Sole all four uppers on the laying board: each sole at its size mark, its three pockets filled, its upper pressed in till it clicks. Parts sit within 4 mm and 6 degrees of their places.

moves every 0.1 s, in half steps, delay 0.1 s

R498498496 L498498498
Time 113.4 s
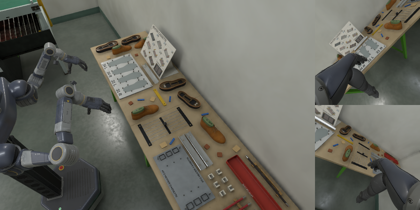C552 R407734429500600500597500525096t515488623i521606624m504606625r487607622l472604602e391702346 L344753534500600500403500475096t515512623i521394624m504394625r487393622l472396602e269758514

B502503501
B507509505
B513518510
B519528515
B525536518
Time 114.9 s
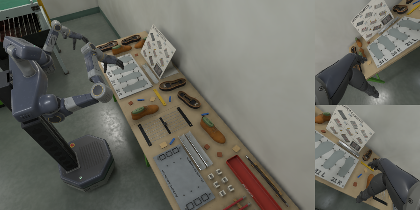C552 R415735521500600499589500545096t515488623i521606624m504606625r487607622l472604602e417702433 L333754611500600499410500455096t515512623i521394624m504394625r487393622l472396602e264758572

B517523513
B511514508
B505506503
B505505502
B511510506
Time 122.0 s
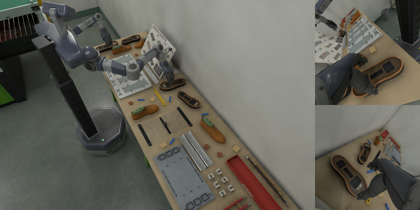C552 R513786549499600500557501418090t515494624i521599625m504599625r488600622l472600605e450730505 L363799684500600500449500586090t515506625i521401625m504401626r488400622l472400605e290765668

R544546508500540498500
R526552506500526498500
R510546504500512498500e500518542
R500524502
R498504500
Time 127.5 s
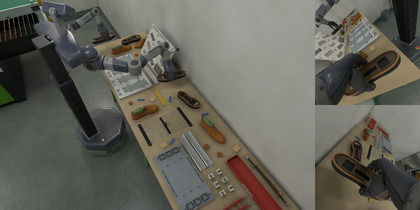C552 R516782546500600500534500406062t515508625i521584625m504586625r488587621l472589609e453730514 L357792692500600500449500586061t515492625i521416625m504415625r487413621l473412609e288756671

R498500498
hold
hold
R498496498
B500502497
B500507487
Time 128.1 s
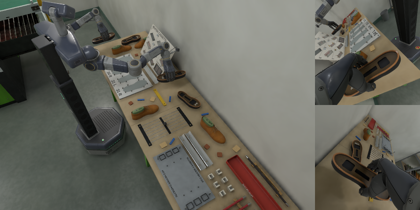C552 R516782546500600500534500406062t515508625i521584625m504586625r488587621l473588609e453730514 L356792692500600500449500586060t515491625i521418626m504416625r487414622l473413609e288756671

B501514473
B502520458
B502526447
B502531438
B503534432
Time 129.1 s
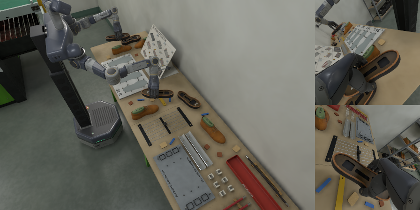C552 R486782500500600500496500400062t515508625i521584625m504586625r488587621l473588609e415730494 L393792696500600500485500599059t516491624i521417626m504416625r487415622l473414609e322756702

B502522455
Lt499485499m500505499r500502500l500501500 B501516469
B500508483
hold
L498496496
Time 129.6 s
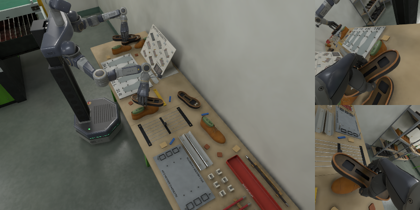C552 R470782486500600500481500402062t515508625i521584625m504586625r488587621l473588609e399730490 L408792693500600500500500600059t516491624i521418626m504416625r487415622l473415609e338756710

hold
hold
hold
hold
hold
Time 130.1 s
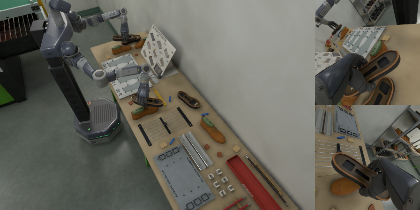C552 R470782485500600500481500402062t515508625i521584625m504586625r488587621l473588609e399730490 L408792693500600500500500600059t516491624i521418626m504416625r487415622l473415609e338756709

hold
L500480480e502480508
L500464456e502474510
L502468420500498500500e506490502
L504484390500496500500e516514490
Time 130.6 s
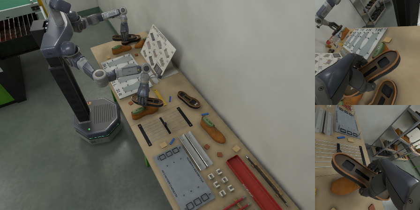C552 R470782485500600500481500402062t515508625i521584625m504586625r488587621l473588609e399730490 L408788688500600500500500600059t516491624i521418626m504416625r487415622l473415609e338753711

L506496374500492500500e522520486
L508500372500490498500e526520484
L506502374500488498500
L506504376498486500500
L506506376498482500500
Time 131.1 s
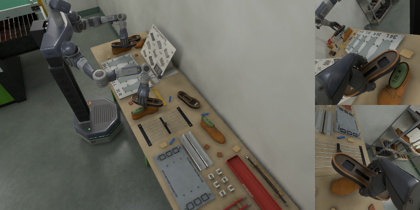C552 R470782485500600500481500402062t515508625i521584625m504586625r488587621l473588609e399730490 L410787656500600501493499600059t516491624i521418626m504416625r487415622l473415609e343758707

L506506376500480498500
L506506374500476498500
L506510376498474498500
L506514378498472498500
L504520386500472500500e558506454
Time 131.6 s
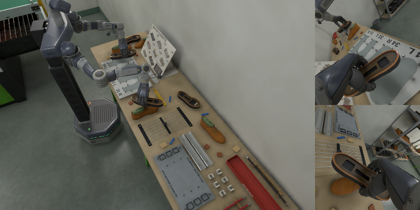C552 R470782485500600500481500402062t515508625i521584625m504586625r488587621l473588609e399730490 L413789621500600501473499596059t516491624i521418626m504416625r487415622l473415609e357762698

L502530420500480500500e538508462
L502534456498488498500e514516476
L500524484498492498500
L498508498
hold
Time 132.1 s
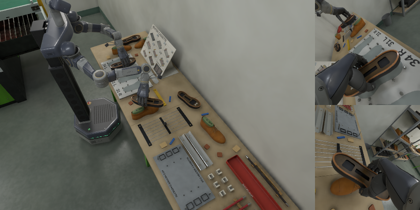C552 R470782485500600500481500402062t515508625i521584625m504586625r488587621l473588609e399730490 L414797602500600501458499591059t516491624i521418626m504416625r487415622l473415609e365765690

hold
hold
hold
L500498504
hold
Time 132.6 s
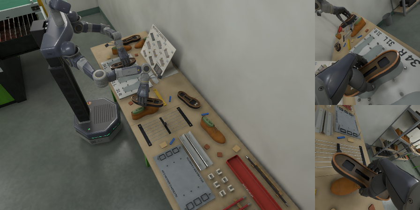C552 R470782485500600500481500402062t515508625i521584625m504586625r488587621l473588609e399730490 L414797602500600501457499590059t516491624i521418626m504416625r487415622l473415609e365765690

hold
hold
L496512502t499484499i499509499r501502500l500501500
L496528504500500498500
L496536504
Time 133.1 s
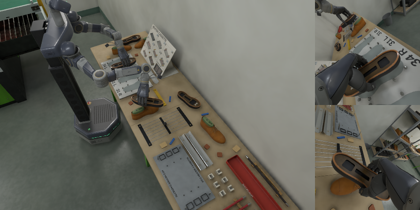C552 R470782485500600500481500402062t515508625i521584625m504586625r488587621l473588609e399730490 L414798602500600501457499590059t516491624i521418626m504416625r488415622l473415609e365766690

Ri499491500m501497500r499497500 L498534504500500498500
L496530502
L496524500
L498512500
L498504502t500488499i500506499m500503499l500501500
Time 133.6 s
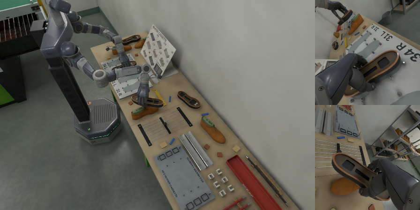C552 R470782485500600500481500402062t516508625i521584626m505586625r487586621l473588609e399730490 L414807603501600501457500591059t515491624i520418626m504417625r488415622l473415609e361771689

Lt500496500i500502500m500501500r500501500
Lt500501500i500499500m500499500r500499500l500499500
Lt500502500i500498500m500498500r500497500
Lt500502500i500497500m500497500r500496500l500496500
Lt500503500i500496500m500496500r500495500l501498500
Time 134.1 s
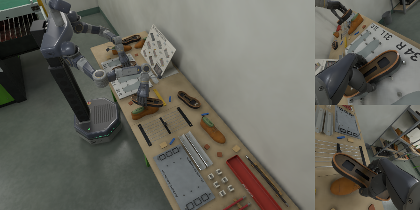C552 R470782485500600500481500402062t516508625i521584626m505586625r487586621l473588609e399730490 L414808603501600501457500591064t515494624i520416625m504415625r488413622l473414609e360771689

Lt500511500i500487500m500489500r500489500l500489497
Lt500513500i500487500m500488500r500489500l499489496
Lt500508500
hold
Lt500499500
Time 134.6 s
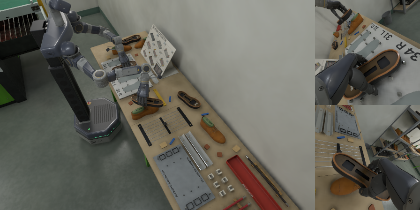C552 R470782485500600500481500402062t516508625i521584626m505586625r487586621l473588609e399730490 L414808603501600501457500590090t515506625i521401625m504401625r488400622l472403606e360771689

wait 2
R488490520500486500500 L498472502
R478484542500470500500 L498446508t500496500i500504500m500503500r500504500l500501500e516472510
R468486564500454500500 L498436532t500496501i500502501m500502501e506466524
R460492580500442500500 L500440564t500498500i500502500m500503500r500502500e484470536
R458498586500436500500 L502458596500498500500t500497500i500502500r500501500e456484544
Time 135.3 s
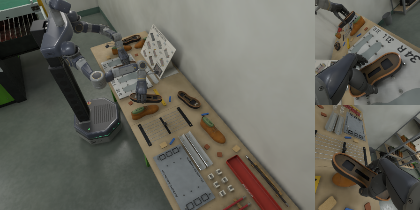C552 R466780493500600500502500400062t516508625i521584626m505586625r487586621l473588609e395730486 L414799605501600501457500591085t516503625i521403626m504403625r488403622l473406607e362767692

R458500588500436500500 L504480618500496500500t500491501i500505500m500503500e436494546
R458502588502436500500 L506496626500496500500t499500500i500499500m500501500e432498540
R458502586502436500500 L506502628500496502500i501499499m500499500e436498532
R458504584500434500500 L506502626m500499500e442498526
R458504584500436500500 L504504626500496500500t500502499e450496520
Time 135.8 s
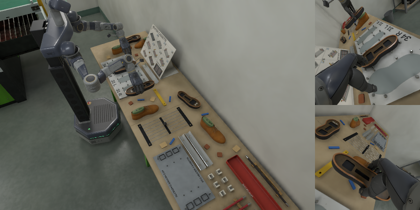C552 R455781516501600500559499419062t516508625i521584626m505586625r487586621l473588609e387730479 L416793636501600501455500589080t515500625i521405626m504405625r488404622l473407608e345764703

R458504584502436502500t499514499m500497500r501498500 L504506624i500499500e458492516
R460504586502436502500 L506506624502498500500e470488514
R460504586500436500500 L506508626502496502500e480486512
R460504584500436500500 L506508626e488484512
R460504584502436500500 L506508624500496500500e496480512
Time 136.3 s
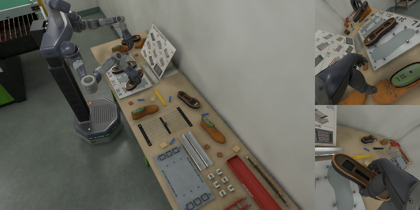C552 R444783540500600500595500468062t515508625i521584626m504586625r488586621l473588609e384730477 L418795670501600500452500588082t515502624i521404625m504405625r488404622l473407608e334763707

R458504584502436500500 L506508622e504478510
R458504584502436500500 L504506622502498500500e514474510
R460506584500436500500 L504508616502496500500e524472508
R460506584500436500500 L504506594e526474506
R460506582502436500500 L502504566
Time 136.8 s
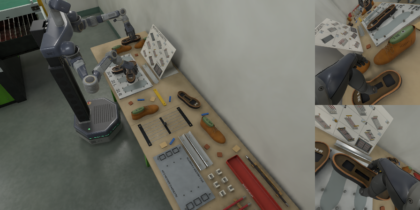C552 R434785563500600500596500529062t515508625i521584626m504586625r488586621l473588609e386731479 L419798704501600500449500586082t515502624i521404625m504405625r488404622l473407608e336756710

R458506582502436502500e532500526 L500502532
R458506582500436502500e542496538 L498498508
R460506582500438500500e544500540
R460506582502438500500e544502546
R460508584502436500500e548504558
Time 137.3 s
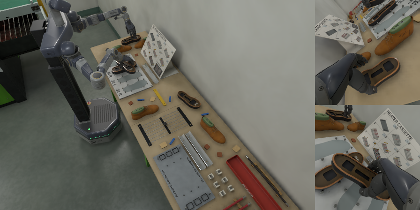C552 R423787586500600499562501578062t515508625i521584626m504586625r488586621l473588609e396731487 L420798713501600500449500586082t515502624i521404625m504405625r488404622l473407608e338754710

R460510584500436500500e550508564
R460508582500436500500e548514574
R458508582502436500500t501514499m499497500e542522576
R458512582502436500500e538532584
R458516582500436498500e534536594
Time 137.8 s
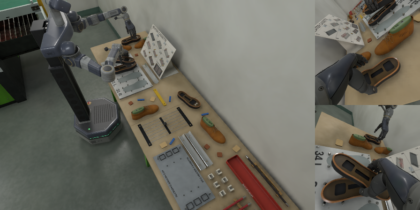C552 R412790609499600499506501600062t515508625i521584626m504586626r488586622l473588609e409733506 L420798713501600500449500586082t515502624i521404625m504405625r488404622l473407608e338754710

R460522582500436498500e528536604
R462530576502440500500e518534602
R474540552502458500500
R486544526502476498500
R492530506
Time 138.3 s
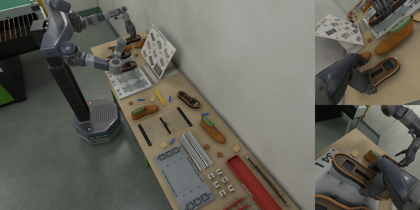C552 R403798630500600499454501589061t515509625i520584626m503586626r488586622l473588609e415743531 L420799713501600500449500586082t515502624i521404625m504405625r488404622l473407608e338754710

hold
R500498496500500500500 L498498498
hold
hold
hold
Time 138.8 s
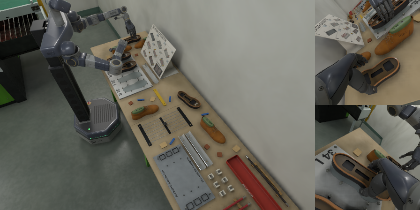C552 R402802631500600499450501587061t515509625i520584626m503586626r488586622l473588609e415745534 L420798713501600500449500586082t515502624i521404625m504405625r488404622l473407608e338754710

hold
L498496494
R498496496 L498496492
hold
hold
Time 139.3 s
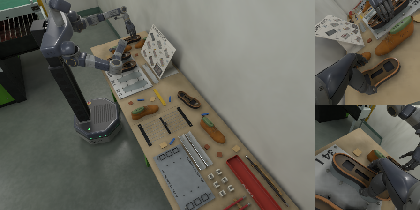C552 R402802631500600499450501587061t515509625i520584626m503586626r488586622l473588609e415745533 L420798713501600500449500586082t515502624i521404625m504405625r488404622l473407608e338754710

R500512496502500502500 L496524498500498502500
R502524496 L496550498
R500526498 L498556498
R498522498 L498546496500500500500
R498512498 L496526496
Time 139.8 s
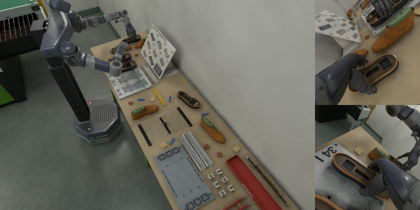C552 R402806631499600500450499587061t515509625i520584626m503586626r488586622l473588609e414748533 L420808713500600500448500585082t515502624i521404625m504405625r488404622l473407608e339758709

hold
Ll499498499
hold
R498500498t500507500i500496500m500498500r500499500l500501500 Lt500494500i500506500m500505500r499505500l499501501
Rt499500500i500500501m500499500r500500501l500501500
Rt500499500i500502500m500502500r500502500l500501500 Lt500495500i500506500m500505500r500505500
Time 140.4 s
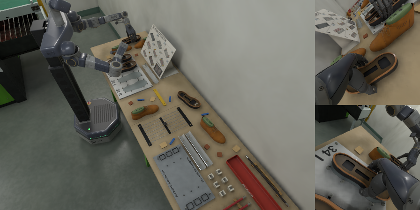C552 R402807631499600500450500587062t515508625i521584626m503586626r488586622l473588609e414750533 L419810712500600500448500586080t515500624i521406625m504406625r488406622l473407608e339759708

Rt500498500i500503500m500503500r500503500l500502499 Lt500495500i500506500m500505500r500505500l500499500
Rt500497500i500504500m500504500r500504499l500504499 Lt500495500i500506500m500505500r500505500
Rt500493500i500507500m500507500r500507500l499507497 Lt499500500i500506500m501500500r500499500
Rt500488500i500511500m500511500r500510500l499509496 Lt500495500i500502500m500501500r501500500l500501500
Rt500491500l499506497 Lt500488500i500504500r500501500
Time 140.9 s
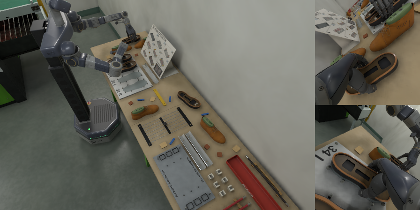C552 R402808631499600500450500587073t515503625i521590626m503591626r488592621l473593608e414750533 L419810713500600500448500586069t515497624i521414625m504411625r487411622l473408608e339759708

Ri500505499l500502499 Lt501481499i500507500m500504499r500502500l500502501
Rl500499501 L500498498i499508500r500502500l499500500
Rm501500500 Lt500482499i499510500m500506500r500502500
Rl500501500 Li500511500m500506500r500503500l500501500
L498498498l500503501
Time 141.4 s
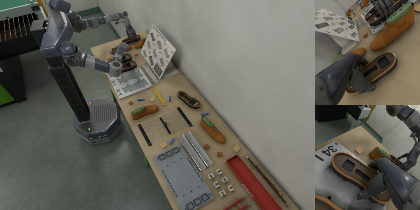C552 R402808631499600500450500587091t515494625i521599625m504600626r488599622l472598606e414750533 L419810713499600500448500586064t516492624i521415625m504412625r487411622l472410609e339759708

Lr500503500
hold
hold
R500480498e504486500 L498478498r500503500l500499500
R500462498e506478498 L498456498
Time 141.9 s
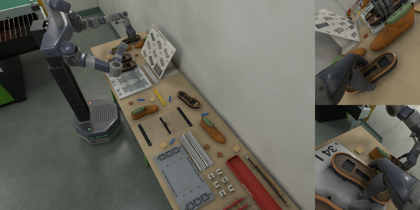C552 R402807631499600500450500587091t515494625i521599625m504600626r488599622l472599605e414750533 L419810713499600500448500585059t515490624i521417625m504415625r487414622l472412609e339759708

R498446496e508470498 L498440498t500484498i499511499m500506499
R496440496e508468500 L498432496e502470512
R498446498e506472502 L500416496e504460514
R498460498500500498500 L498408496e506458514
R498478498 L498420496t500485499r500503500e508464510
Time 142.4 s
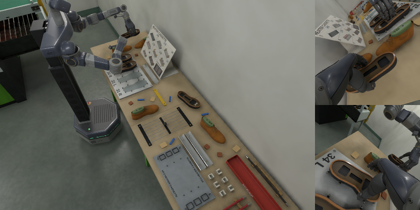C552 R402794631500600500450500587091t515494625i521599625m504600626r488599622l472599605e416742533 L420792713500600500448500585056t515488624i521418625m504416625r487415622l472411609e338752711

R498492498 L498442498e508474506
L500468498e508486502
Le506494500
hold
hold
